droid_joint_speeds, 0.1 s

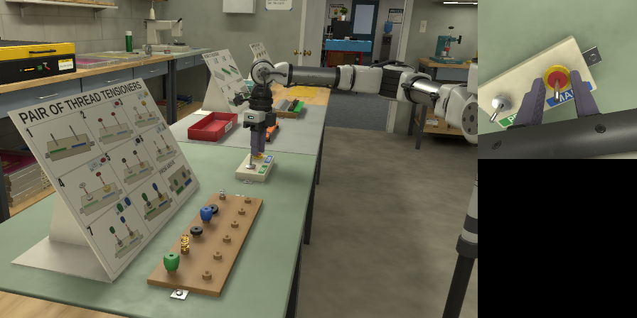R joints 89 92 -88 86 -88 91 -150, 641 -414 48, 1 0 -100, -54 -84 0, 32. Torso joints 563. Camera 781 711 399, -7 -94 -32, -100 7 3

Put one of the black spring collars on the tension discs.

[0.00, 0.17, 0.17, 0.28, 0.06, 0.00, 0.84, 0.65, -0.001]
